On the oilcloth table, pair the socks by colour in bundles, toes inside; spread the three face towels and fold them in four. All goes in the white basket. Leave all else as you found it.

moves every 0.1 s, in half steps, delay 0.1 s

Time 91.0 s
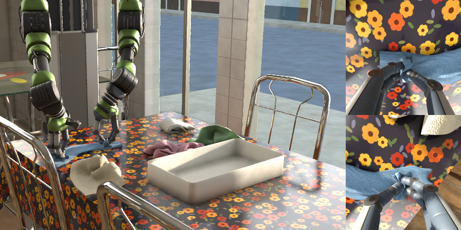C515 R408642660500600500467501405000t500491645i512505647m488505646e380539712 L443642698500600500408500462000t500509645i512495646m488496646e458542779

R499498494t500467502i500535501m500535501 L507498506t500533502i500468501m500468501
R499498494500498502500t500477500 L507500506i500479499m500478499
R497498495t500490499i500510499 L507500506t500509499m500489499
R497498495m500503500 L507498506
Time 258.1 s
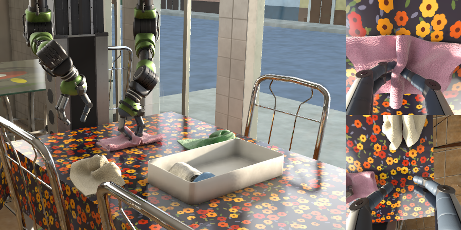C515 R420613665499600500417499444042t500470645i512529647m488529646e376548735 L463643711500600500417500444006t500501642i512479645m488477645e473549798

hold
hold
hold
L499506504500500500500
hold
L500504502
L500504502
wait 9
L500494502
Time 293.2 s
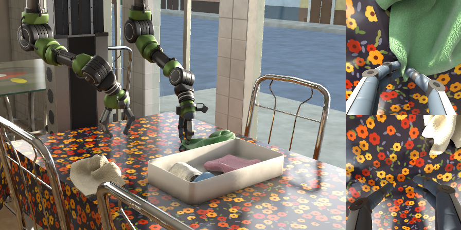C515 R455626675500600500409500458042t500470645i512529647m488529646e376550722 L517643708500600500530500404008t500512646i512486648m488487648e467550788

Li500508499m500508499
Li500508499m500509499
Li500508499m500503499
Lt500492497i500507497m500508497
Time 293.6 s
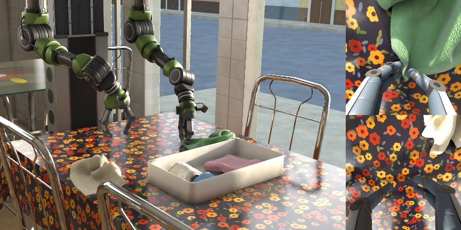C515 R455626675500600500409500458042t500470645i512529647m488529646e376550722 L517643708500600500530500404006t500514647i512491648m488491649e467550788

Lt500481492i500514493m500516493
Lt500472485i500521488m500522488
Lt500471483i500522487m500523487
Lt500473484i500522488
Rt500498500i500502499m500502500 L497502504
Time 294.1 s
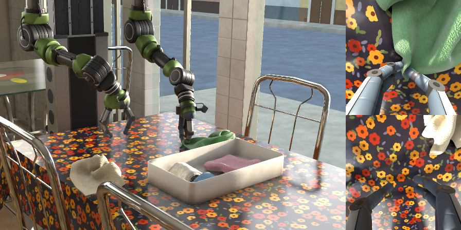C515 R455626675500600500409500458042t500470645i512529647m488529646e376550722 L517643708500600500530500404000t500511645i512493647m488494647e467550788

R504498503500496500500 L496500507500506500500
R507500504500490500500i500502500 L495496513500514500500
R513500505500482500500 L493490523502526500500
R515500507500476502500 L491486531502534500500
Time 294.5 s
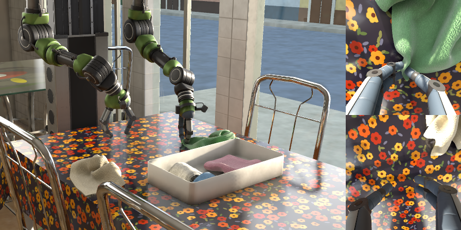C515 R457626675500600500411500454046t500468645i512531646m488531646e377550721 L517643710500600500523500403000t500511645i512494646m488494647e466550789

R518498510500474502500 L490486537500538502500
R518498510500472500500 L490490539500540502500
R520498510500474500500 L487492540500540500500m500522488
R520500512500472500500 L487494542500540500500
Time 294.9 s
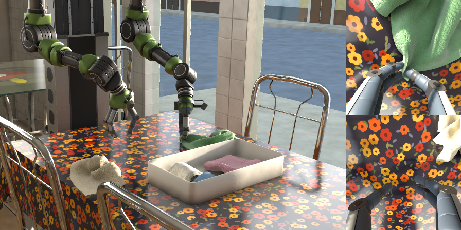C515 R460626676500600500419500442046t500468645i512531647m488531646e379551719 L515641715500600500502500400000t500511645i512494647m488494647e463549791

R522500513500472500500 L487494544500540500500
R521500515500472500500 L488496547500540500500
R521498515500472500500 L486498548500540500500t500474485
R523498515502472500500 L486498548500540500500
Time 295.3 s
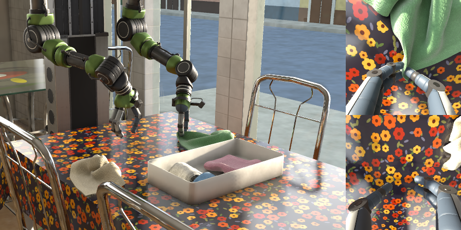C515 R464626678500600499430499429046t500468645i512531647m488531646e383551716 L513640723500600500478500402000t500511645i512494647m488494647e459548792

R524498513502470500500 L485498550500540500500
R524500513500468498500 L485498552500540500500
R523500515500466500500 L484498556500540500500
R525502516500464500500 L482498557500540500500
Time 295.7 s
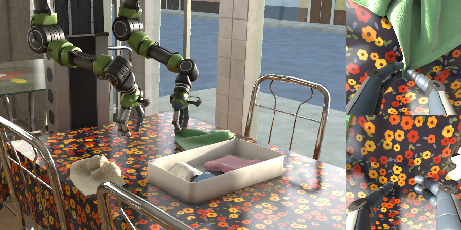C515 R468626680500600500444500417046t500468645i512531647m488531646e387551713 L511640732500600500455500411000t500510644i512494646m488495647e454548792

R528502514500462500500 L479500561502540500500
R527502516500462500500 L479500561502540500500
R523502515500464500500 L480500557502536500500
R522502513500466500500 L483498552500532502500
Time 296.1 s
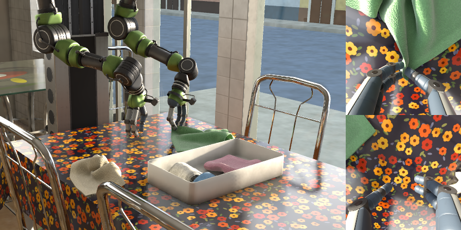C515 R473627683500600500464499407046t500468645i512531647m488531646e394550709 L508640742500600500435500424000t500510644i512494646m488495647e450547791

R516504510500472500500 L485500544500524502500
R512502509502480500500 L489500532500518500500
R507500506502488500500 L492500519
L496498509502506500500
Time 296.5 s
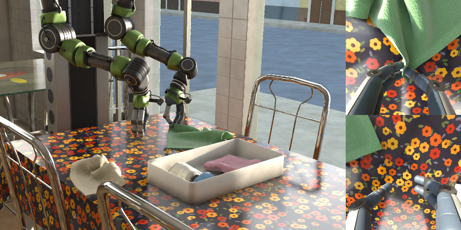C515 R476628685499600500480500402046t500468645i512531647m488531646e400549707 L505640749500600500424500434000t500510644i512494646m488495647e446546789

L497498504
hold
hold
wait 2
L500500500
